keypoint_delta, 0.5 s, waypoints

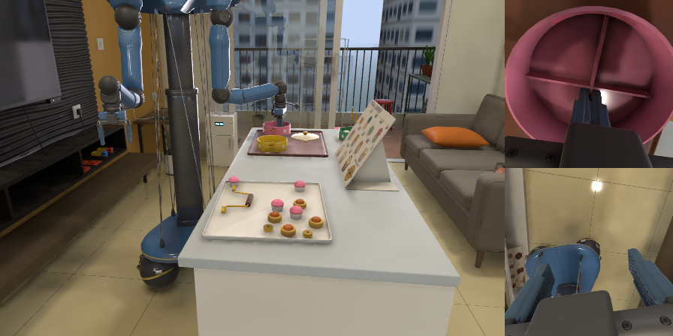R -556 404 1469, 1 100 -5, -98 0 -18, 94. L 147 493 2006, 0 100 0, 30 -1 95, 2. Base. Camera 1361, 0 34 94, 100 1 0

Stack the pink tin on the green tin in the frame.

R500500500 L573460476507500490492500510 B500500500
